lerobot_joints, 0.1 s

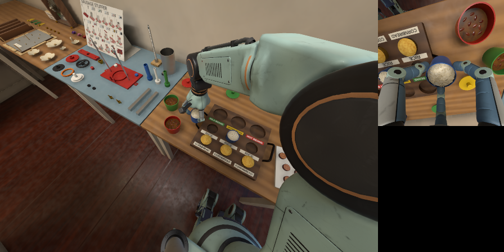R joints -47 23 92 -9 58 5, 341 376 124, 0 0 -100, 69 72 0, 53, tips 0 -34 146, 30 17 146, -30 17 146. Torso joints 203. Base. Camera 33 242 613, 42 24 -88, 50 -87 0
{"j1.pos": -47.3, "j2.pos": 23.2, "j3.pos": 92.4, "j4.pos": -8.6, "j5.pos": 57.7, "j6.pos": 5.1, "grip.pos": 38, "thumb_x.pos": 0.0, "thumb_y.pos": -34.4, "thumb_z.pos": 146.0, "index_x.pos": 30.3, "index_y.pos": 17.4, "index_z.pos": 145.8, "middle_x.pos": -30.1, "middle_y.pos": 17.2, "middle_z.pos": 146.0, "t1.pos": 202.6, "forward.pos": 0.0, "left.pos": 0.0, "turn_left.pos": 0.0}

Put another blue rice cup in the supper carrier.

{"j1.pos": -42.6, "j2.pos": 20.1, "j3.pos": 97.6, "j4.pos": -8.4, "j5.pos": 55.3, "j6.pos": -5.9, "grip.pos": 27, "thumb_x.pos": 0.0, "thumb_y.pos": -27.1, "thumb_z.pos": 144.3, "index_x.pos": 20.8, "index_y.pos": 11.4, "index_z.pos": 143.0, "middle_x.pos": -20.9, "middle_y.pos": 12.1, "middle_z.pos": 143.0, "t1.pos": 202.6, "forward.pos": -0.2, "left.pos": -0.2, "turn_left.pos": 0.0}
